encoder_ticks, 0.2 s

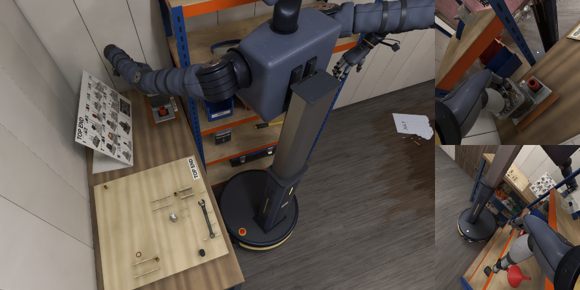R joints 72 143 -118 115 123 -70 -132, 17 -466 242, 0 0 -100, 13 99 0, 96, tips 15 -12 123, 21 106 124, 4 106 125, -13 107 122, -28 104 102. L joints 61 25 -47 32 83 -101 -119, 585 286 188, 0 0 -100, 50 87 0, 0, tips 16 -36 124, 25 -60 127, 4 -33 114, -10 -43 56, -22 -42 51. Torso joints 931. Base. Camera -428 561 1135, 46 -30 -83, -59 -81 -4
2868,3675,707,3361,3453,1254,548,96,15,-12,123,21,106,124,4,106,125,-13,107,122,-28,104,102,2744,2331,1519,2410,2997,895,690,0,16,-36,124,25,-60,127,4,-33,114,-10,-43,56,-22,-42,51,931,0,0,2048

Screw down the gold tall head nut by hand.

2868,3675,706,3361,3453,1254,547,96,15,-12,123,21,106,124,4,106,125,-13,107,122,-28,104,102,2742,2333,1519,2415,2997,895,692,2,16,-33,123,24,-64,126,5,-40,116,-11,-42,57,-22,-42,51,931,0,0,2048
